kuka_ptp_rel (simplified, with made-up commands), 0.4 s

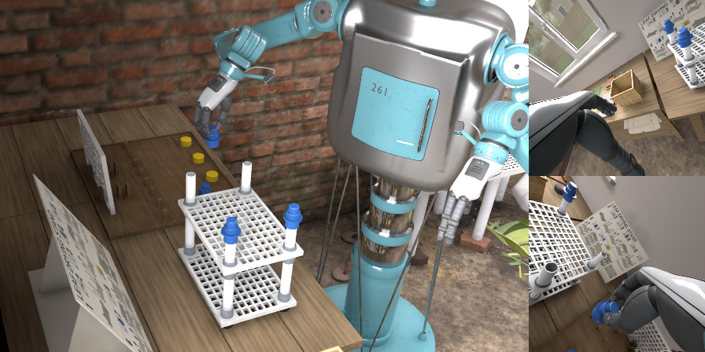R joints 20 60 -12 138 39 -102 50, 389 -345 293, -9 -12 -99, 98 -21 -6, 16, tips 15 29 124, 21 60 125, 4 59 126. L joints 20 43 -6 144 38 -107 38, 387 272 310, 0 0 -100, -100 0 0, 96, tips 15 12 123, 21 -106 124, 4 -106 125. Torso joints 356. Base. Camera 1481 524 1037, -71 -46 -53, -58 81 7

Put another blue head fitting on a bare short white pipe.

R: PTP_REL {A1 11.94, A2 -8.62, A3 -6.95, A4 0.38, A5 7.00, A6 2.37, A7 -8.77}
R: GRIP(1.2)
